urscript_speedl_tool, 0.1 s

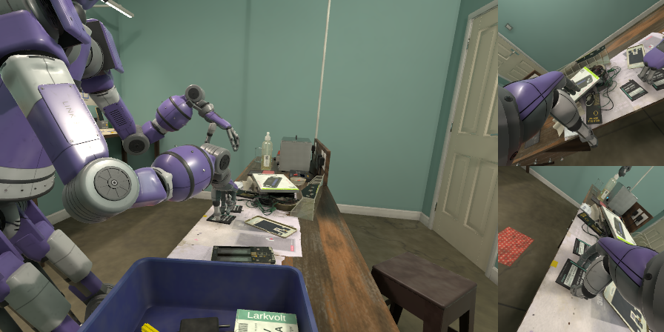R -70 312 779, 1 100 2, 28 -2 96, 45, tips 15 17 124, 24 76 125, 6 79 125, -10 42 58. L -105 137 1024, 0 100 0, -100 0 8, 96, tips 15 12 123, 21 -106 124, 4 -106 125, -13 -107 122. Base. Camera 329, 1 20 98, 100 -5 0

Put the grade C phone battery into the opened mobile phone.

speedl(in_tool([0.000, 0.000, 0.000, 0.00, 0.00, 0.00]), a=5) # right
rq_move(173) # right
set_thumb([0.000, 0.000, 0.000]) # right
set_index([0.000, 0.000, 0.000]) # right
set_middle([0.000, 0.000, 0.000]) # right
set_ring([0.000, 0.000, 0.000]) # right
speedl(in_tool([0.000, 0.000, 0.000, 0.00, 0.00, 0.00]), a=5) # left
rq_move(0) # left
set_thumb([0.000, 0.000, 0.000]) # left
set_index([0.000, 0.000, 0.000]) # left
set_middle([0.000, 0.000, 0.000]) # left
set_ring([0.000, 0.000, 0.000]) # left
set_base([0.000, 0.000, 0.00])
